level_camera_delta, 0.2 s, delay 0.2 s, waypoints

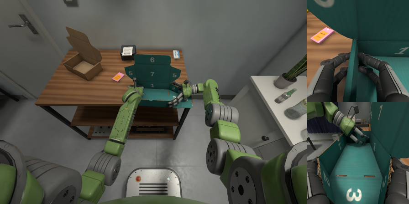R 92 638 497, -96 27 2, 2 0 100, 126, tips 19 -88 136, 18 73 144, -18 73 146, -18 -87 138. L -114 652 545, -3 63 78, 100 8 -2, 6, tips 19 5 144, 18 -17 145, -18 -16 144, -18 9 142. Base. Head 0 56. Camera 1479, 0 83 56, 100 0 0

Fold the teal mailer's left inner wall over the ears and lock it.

R501500501500499500500t500507504i500478506m500462506r500544512 L497528499503503499494t500498499i500505499m500504499r500501501 B500500501 E500500
